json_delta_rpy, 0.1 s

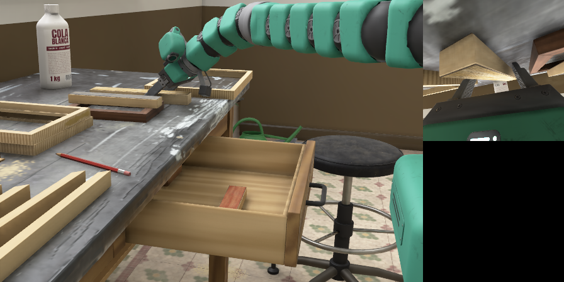R 586 742 163, 16 72 -67, -98 21 0, 79. Camera -686 281 432, 93 23 -28, 24 -97 2

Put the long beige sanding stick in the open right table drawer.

{"arm": {"grip": 0.36}}
